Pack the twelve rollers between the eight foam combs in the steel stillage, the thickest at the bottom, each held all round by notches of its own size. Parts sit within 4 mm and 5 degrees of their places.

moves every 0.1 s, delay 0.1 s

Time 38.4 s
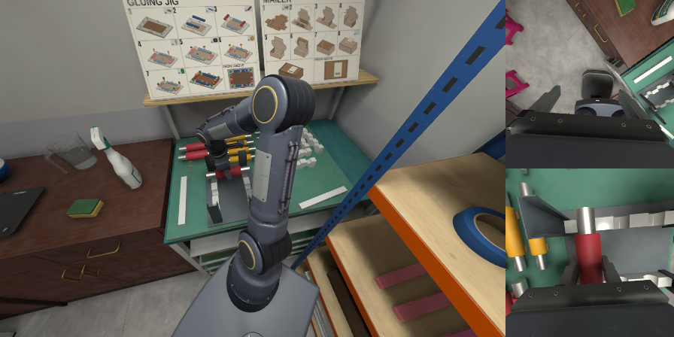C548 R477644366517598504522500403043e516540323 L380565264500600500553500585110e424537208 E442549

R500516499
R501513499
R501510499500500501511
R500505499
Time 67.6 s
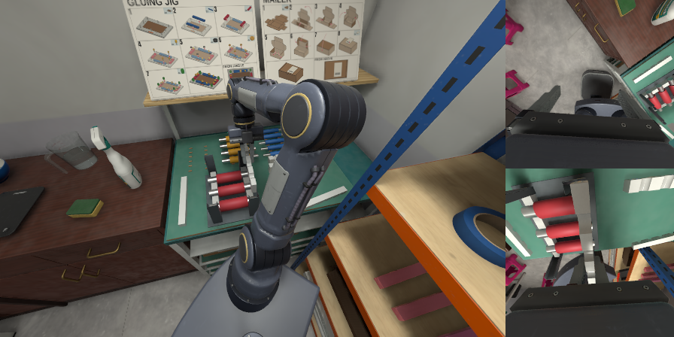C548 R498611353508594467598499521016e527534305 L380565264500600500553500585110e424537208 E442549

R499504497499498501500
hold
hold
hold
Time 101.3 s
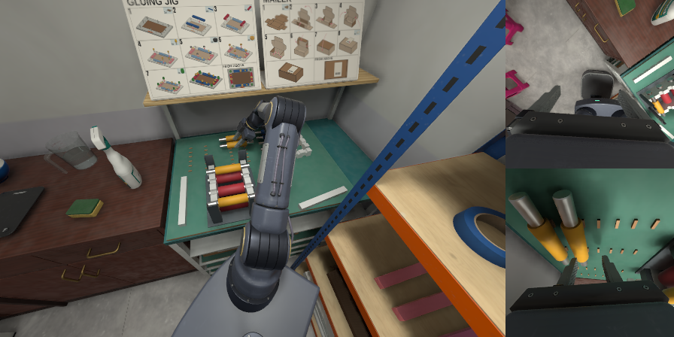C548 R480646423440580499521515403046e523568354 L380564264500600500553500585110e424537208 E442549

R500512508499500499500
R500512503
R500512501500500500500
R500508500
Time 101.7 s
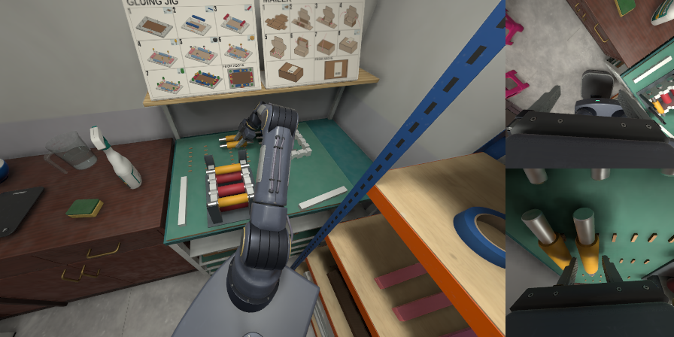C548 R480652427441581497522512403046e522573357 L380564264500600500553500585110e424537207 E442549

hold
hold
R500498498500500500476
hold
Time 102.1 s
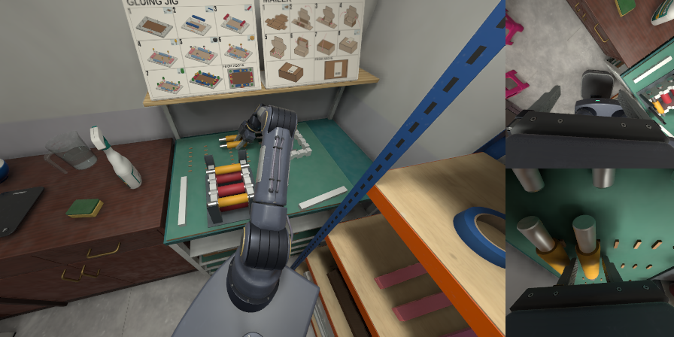C548 R480654427441580497522512403046e522574358 L380564264500600500553500585110e424537207 E442549

hold
hold
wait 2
R501497499
R501492499
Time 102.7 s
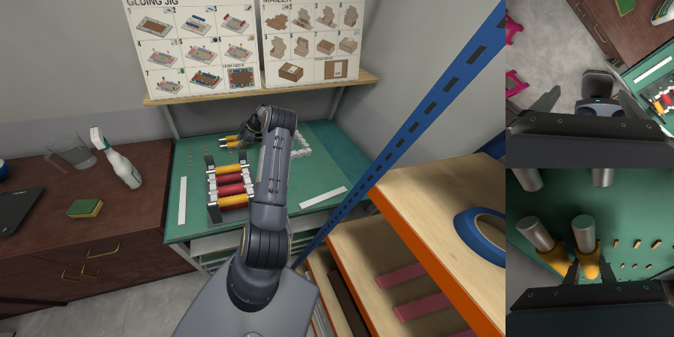C548 R480654427441580496522512403033e522574358 L380564264500600500553500585110e424537207 E442549

R501485498
R500481492501500501500
R500479484502501502500
R500474472504501504500
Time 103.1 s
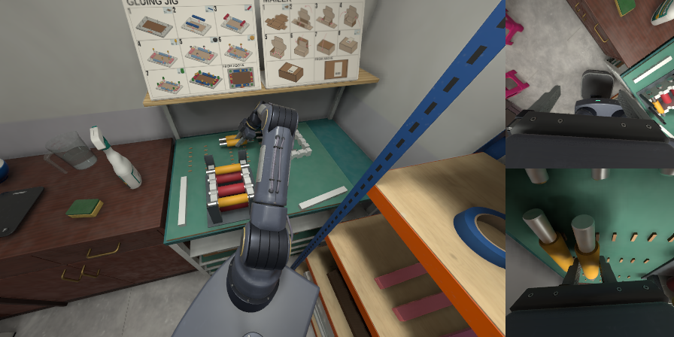C549 R480648425440580497522513403033e523568354 L380564264500600500553500585110e424537207 E442549

R501470461504501504500
R500466457503501502500
R499464456501500499500
R499463456499499497500
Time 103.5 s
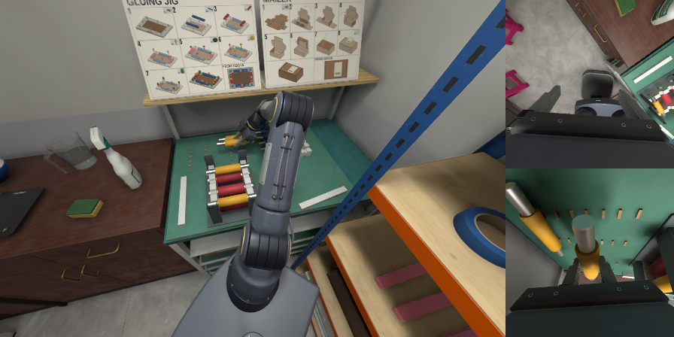C548 R480635409437578503519519404033e526550337 L380564264500600500553500585110e424537207 E442549

R499463457498499496500
R499463455497499495500
R500467453496498495500
R501476450496499496500
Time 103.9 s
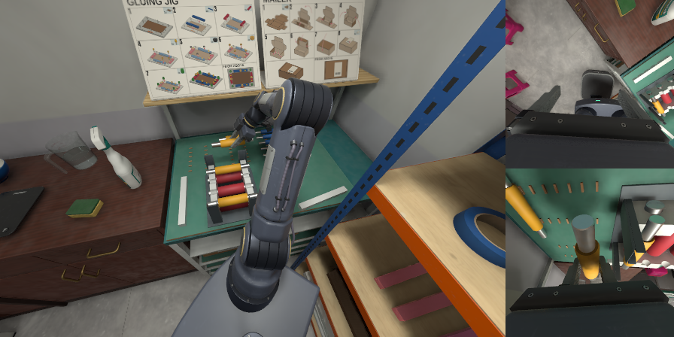C548 R479621391442582500521515403033e526539318 L380564264500600500553500585110e424537208 E442549

R501487447495499498500
R502498445494499499500
R503508445494500500500
R503515444495500501500
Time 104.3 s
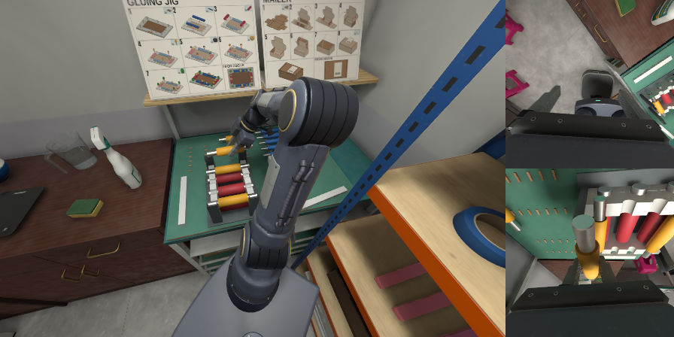C548 R480617368445583494523508403033e526533301 L380564264500600500553500585110e424537208 E442549

R503517446495500502500
R503518453495500502500
R503519461496500501500
R502516476
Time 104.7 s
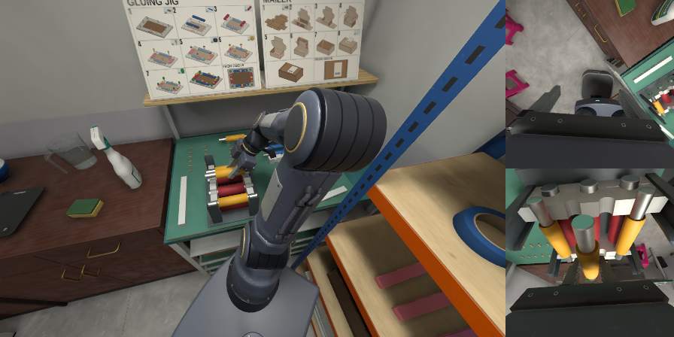C548 R480625348443581488522502402033e526532291 L380564264500600500553500585110e424538208 E442549

R502512489
R501506497
R501502499
hold
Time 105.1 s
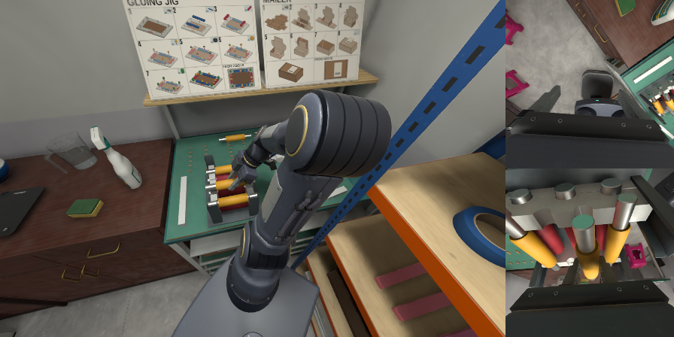C548 R481630343443581487522500402033e526532291 L380565264500600500553500585110e424538208 E442549

hold
hold
hold
R501499500
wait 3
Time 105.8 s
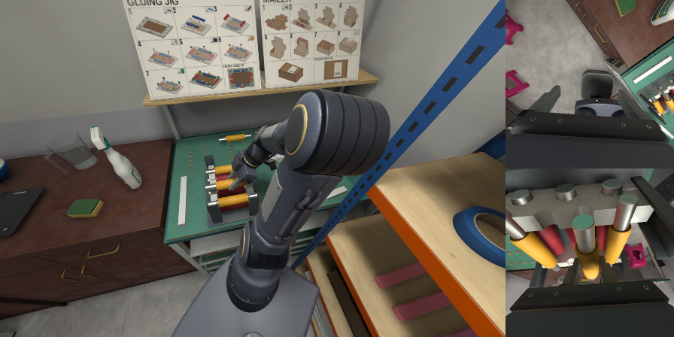C548 R481630343443581487522500403033e526532292 L380565264500600500553500585110e424537208 E442549

R500508499
R500516499
R501518499
R501515499500501500510
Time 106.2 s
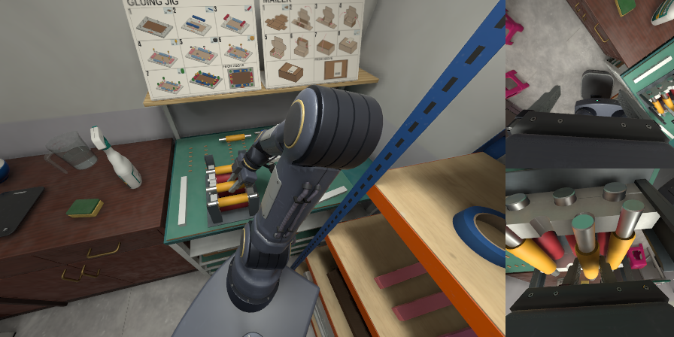C548 R481636343443581487522500403033e526533296 L380565264500600500553500585110e424537208 E442549

R501509499500500500508
R501502499500500500500
hold
hold
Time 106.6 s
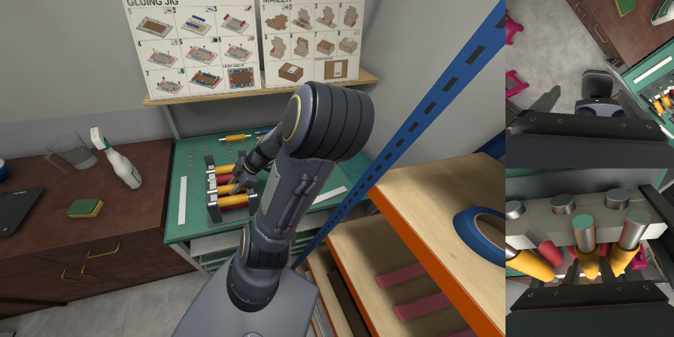C548 R481638343443581487522500402041e526533298 L380565264500600500553500585110e424537208 E442549

hold
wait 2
R501492499
R501484499
R500480500
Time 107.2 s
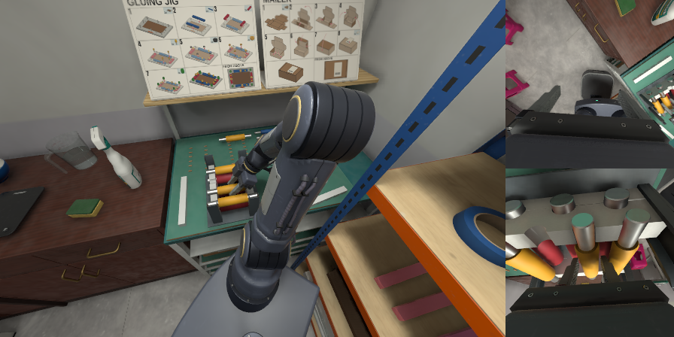C548 R481636343443581487522500402041e526532295 L380565264500600500553500585110e424537208 E442549

R500482502500500499505
R500485511502500495500e497499493
R500489520503501490500e497499501
R499493529505501486500
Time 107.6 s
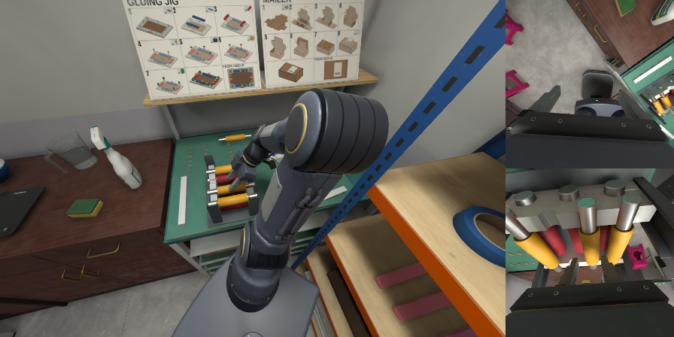C548 R481629347447584489522501402046e526532293 L380564264500600500553500585110e424537208 E442549

R499495534506501484500
R499497537507502483500
R499498538507502482500
R498500538507502482500
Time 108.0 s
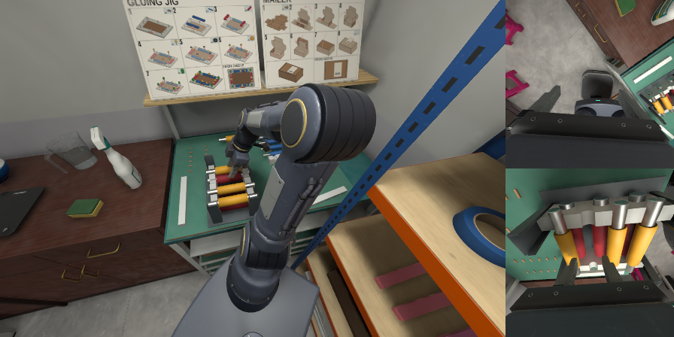C548 R480627362469595497520504402046e526534302 L380565264500600500553500585110e424537208 E442549

R499502536508502483500
R499503536508502483500
R499504537508502483500
R499507538509502483500
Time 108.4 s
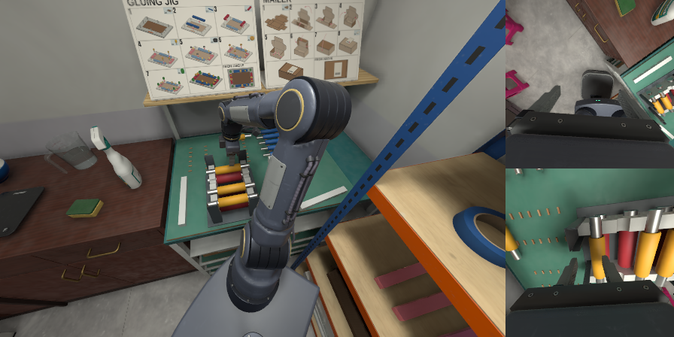C548 R479628378494600508519509402046e525538318 L380565264500600500553500585110e424537208 E442549

R500509537510502483500
R500510536510502483500
R500511535509501483500
R501513536509501483500
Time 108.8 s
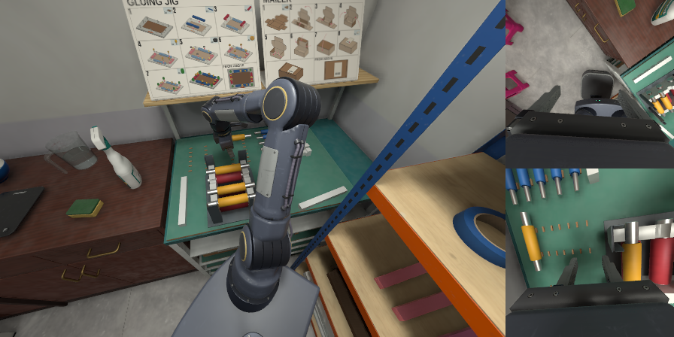C548 R478633394519596521520517403046e518546333 L380565264500600500553500585110e424537208 E442549

R501514538509501483500
R501514540509502483500e472529533
R501514542508502483500
R501514545506502483500
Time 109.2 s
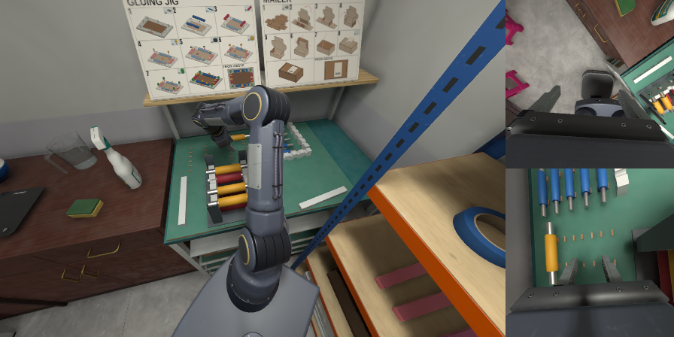C548 R478639411542585531522523405046e506558347 L380565264500600500553500585110e424537207 E442549

R500511543503502485500
R501508533501501490500
R501504522500501494500
R502501510
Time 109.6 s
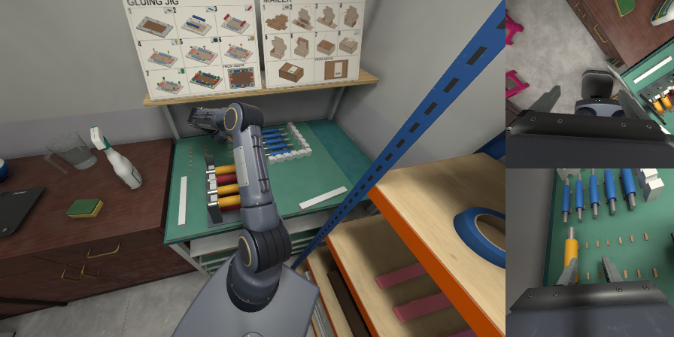C548 R478644427558575533524522406046e494572355 L380565264500600500553500585110e425537207 E442549

R501500503
hold
hold
R500499499
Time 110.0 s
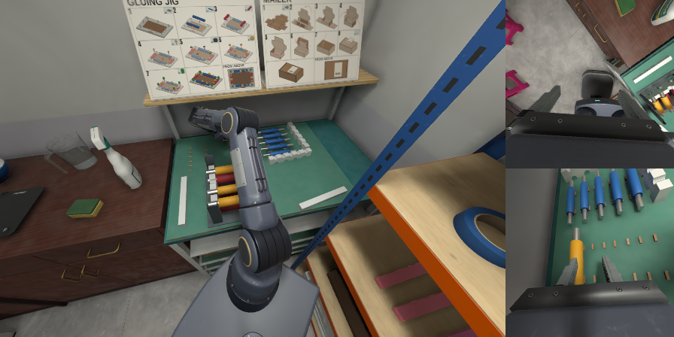C548 R478644429559574532524522405046e494573356 L380565264500600500553500585110e425537207 E442549

hold
R500499500
R500500505499500499500
R500502511
R500505518496501500500
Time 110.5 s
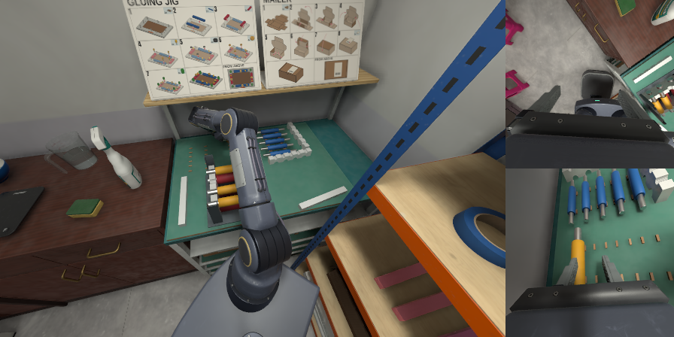C548 R478645432560574531524521405046e492576357 L380565264500600500553500585110e425537207 E442549

R501506522494501502500
R502507518493501504500
R503506512494500505500
R502508505497500504500
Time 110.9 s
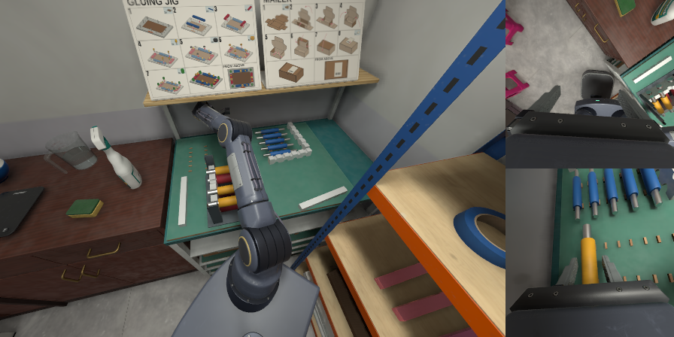C548 R479648440556579523522512403046e488588361 L381565264500600500553500585110e425537207 E442549

R501510502
R499512500
R500511500
R500506499
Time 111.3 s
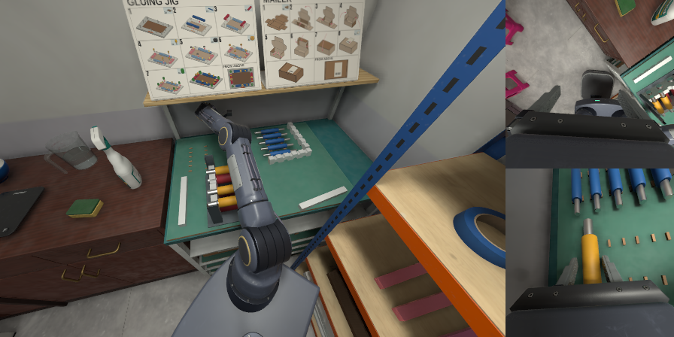C548 R479653441555580522522512403046e488591362 L381565264500600500553500585110e425537207 E442549

hold
hold
R500499499500500500476
hold
hold
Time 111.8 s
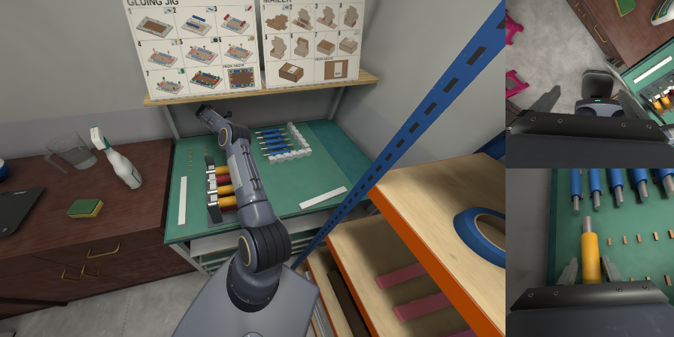C548 R479654441555580522522512403046e487592363 L381565264500600500553500585110e425537207 E442549

R501498498
hold
hold
R500497499
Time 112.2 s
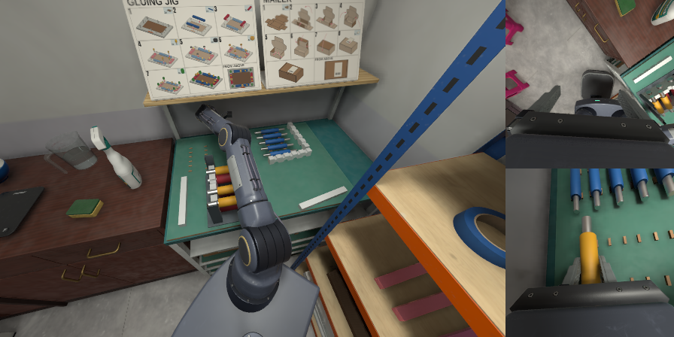C548 R479654441555580522522512403033e488591363 L381565264500600500553500585110e425537207 E442549

R500492499
R500486497
R501483492502500498500
R500483484503499495500e507479494
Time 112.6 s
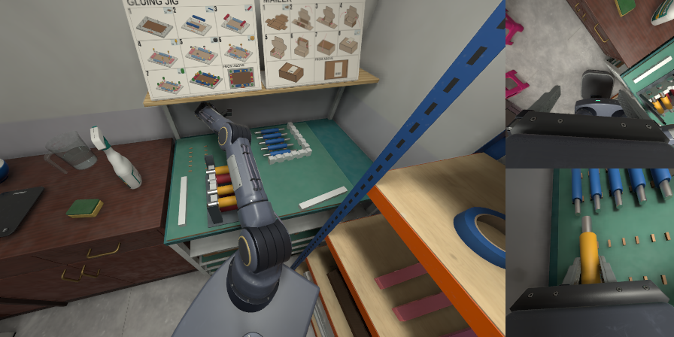C549 R479650440556580523522513403033e488588362 L381565264500600500553500585110e425537207 E442549

R499482471505499493500
R500479459506500493500
R501475451505500494500
R501473450504500496500
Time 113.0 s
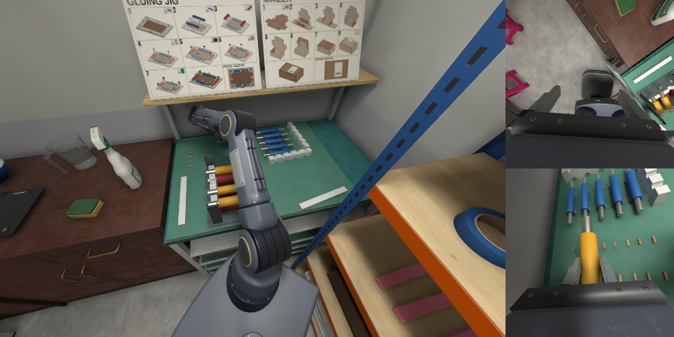C548 R479641425563572530525518405033e493571355 L381565264500600500553500585110e425537207 E442549

R500471450
R500469451499500500500
R500467452497501502500e517471477
R499466452496502503500e518475478
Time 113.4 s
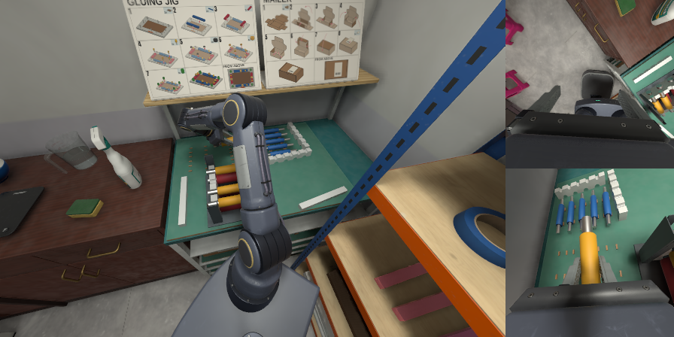C548 R479627402563572530525518405033e500556344 L380565264500600500553500585110e425537207 E442549

R500467451494502503500
R500470450494501503500
R500478448493501503500
R500486445493502503500
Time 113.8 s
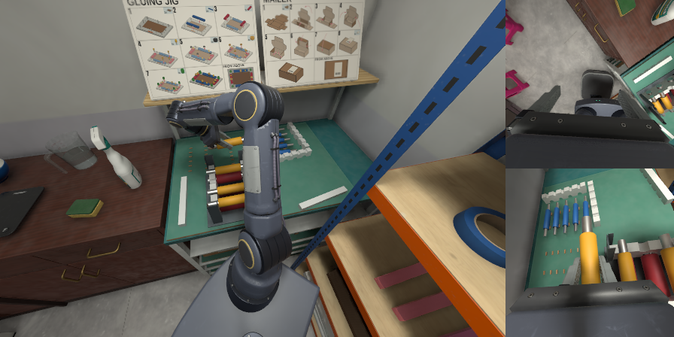C548 R479617381560577523523511403033e508546333 L380565264500600500553500585110e424537208 E442549

R502502445493501502500
R503516448493500502500
R503524454493500502500
R502525463494500501500
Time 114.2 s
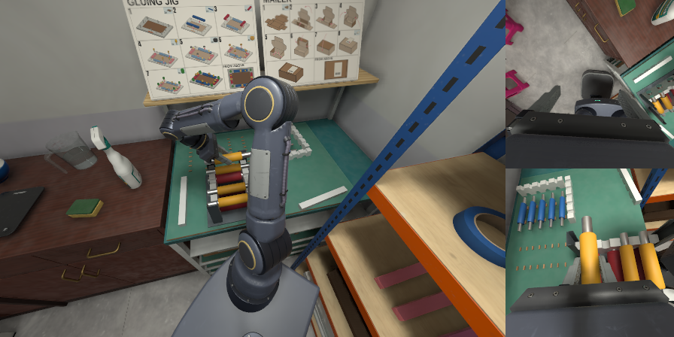C548 R480622362558580516523504403033e512542327 L380565264500600500553500585110e424537208 E442549

R501521476496500501500
R500515489
R501508496
R501503499
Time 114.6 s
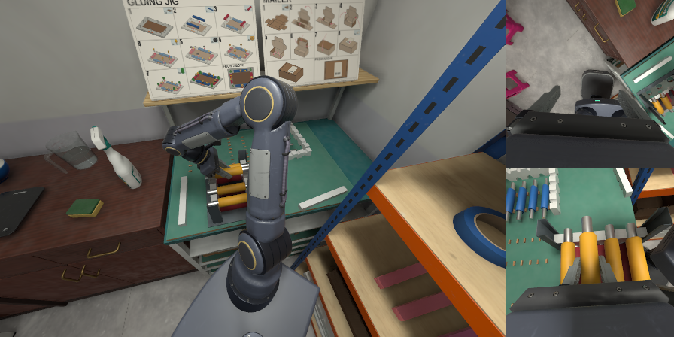C548 R480630356557581514523500403033e511542328 L380565264500600500553500585110e424537208 E442549

hold
R500499499
R500499499
hold
R500500499
R500504499
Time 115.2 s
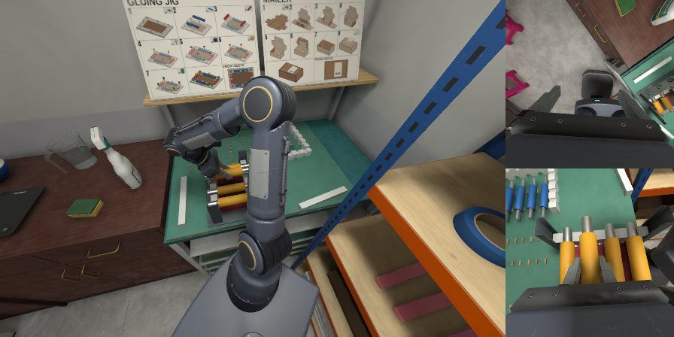C548 R480630356557581513523500403033e511542328 L380565264500600500553500585110e424537208 E442549

R499508498
R499513498
R500515499e495507511
R500513499
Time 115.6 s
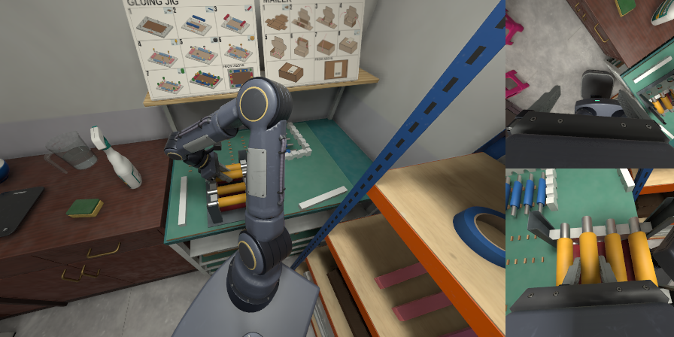C548 R480636356558581513523500403033e509544331 L380565264500600500553500585110e424537208 E442549

R501509499500501500510
R501504499500501500508
hold
R500499499
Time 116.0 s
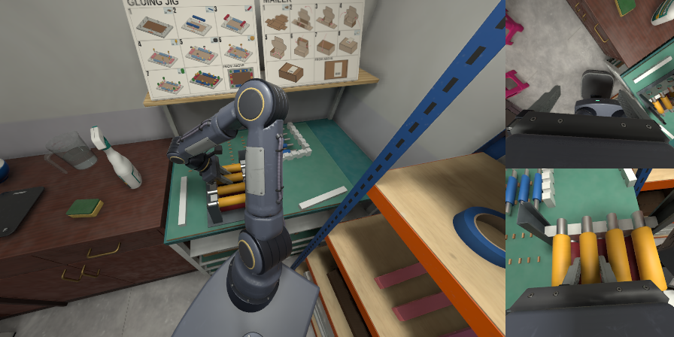C548 R480638356558581513522500402039e508545333 L380565264500600500553500585110e424537208 E442549

hold
hold
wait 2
R501492499
R501484499
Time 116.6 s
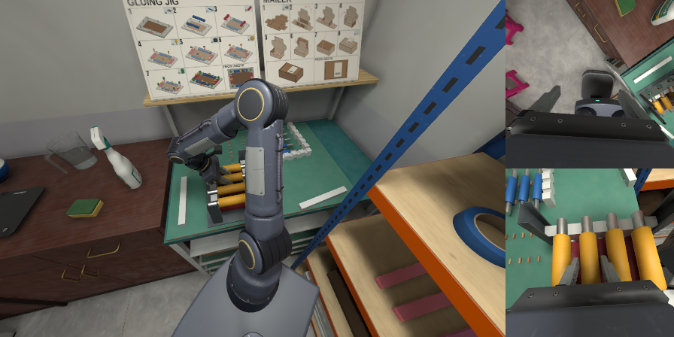C548 R480638356558581513522500402041e508545332 L380565264500600500553500585110e424537208 E442549

R500481499
R502481500500499501496
R511485504498496502500
R522489510497492503500
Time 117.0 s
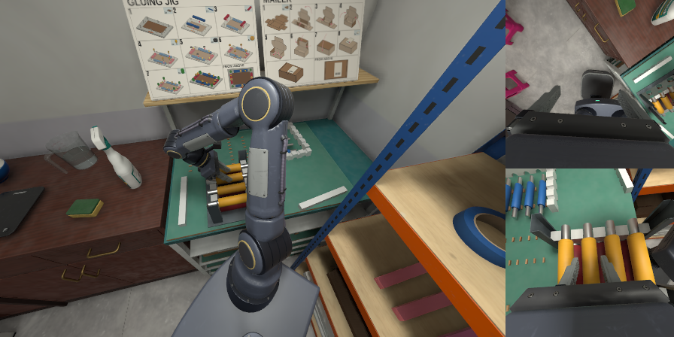C548 R481630357556582513524499403041e513542328 L380565264500600500553500585110e425537208 E442549

R534494516496488505500
R541496521495484506500
R544499524495482506500
R541501526495482505500
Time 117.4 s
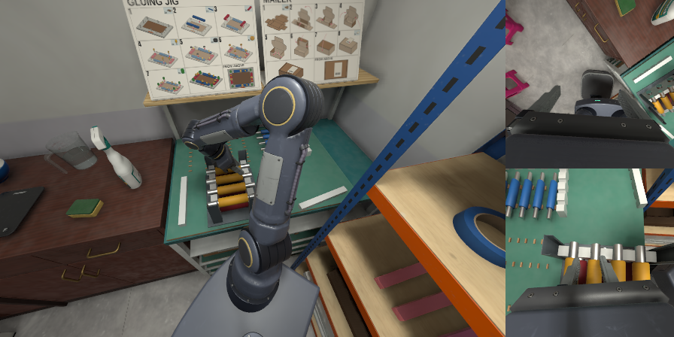C548 R495628364547586518541496409037e524537314 L380565264500600500553500585110e424537208 E442549

R540504528495482505500
R537505529495482505500
R537505532496481504500
R536506534496480503500
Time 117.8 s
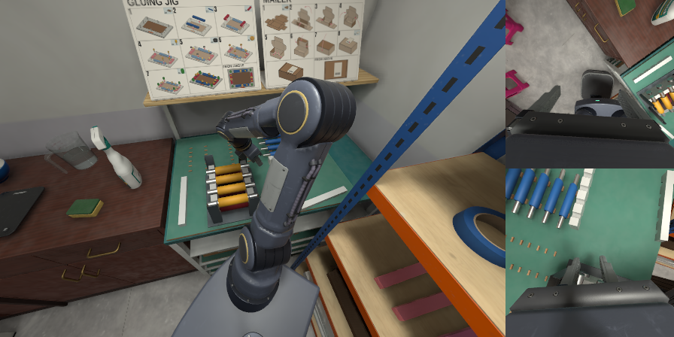C548 R511630377535591522564493424037e526535308 L380565264500600500553500585110e424537208 E442549

R535506534496481503500
R534507535497481503500
R533507536498481503500
R533507536498480503500
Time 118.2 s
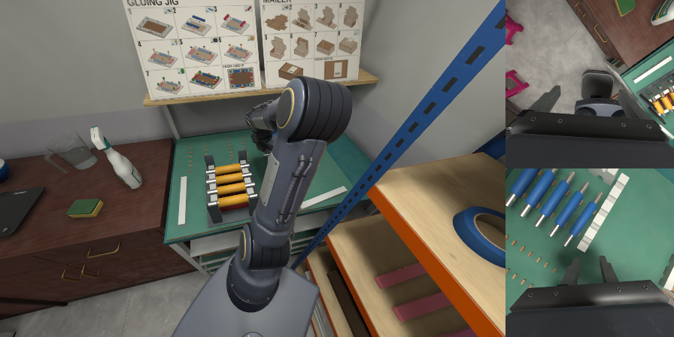C548 R526634392524594525583494445037e525537314 L380565264500600500553500585110e424537208 E442549

R534507537498480502500
R533507537499480502500
R533507537499480502500
R532507536500480502500e517521529
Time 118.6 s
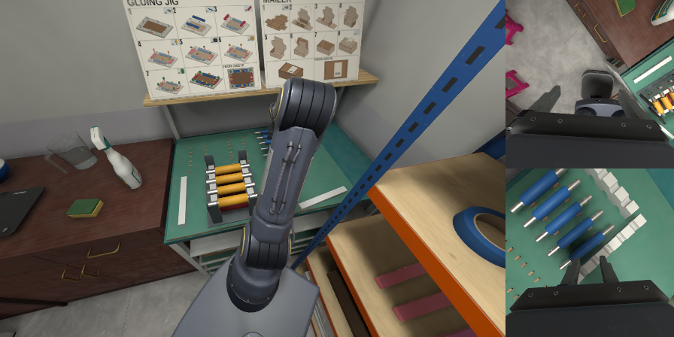C548 R540637409513595528596496471037e527543326 L380565264500600500553500585110e424537208 E442549

R532507536501480502500
R533507536501480501500
R530508535501481501500
R529508533502482501500
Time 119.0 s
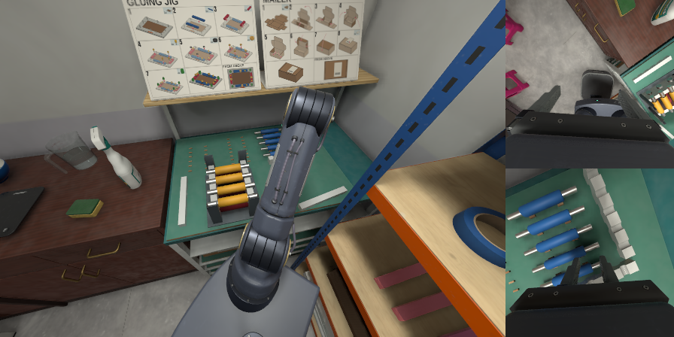C548 R554641425502595530600498499037e536555339 L380565264500600500553500585110e424537208 E442549

R523506524502486501500
R515503515502491501500
R507500508
hold
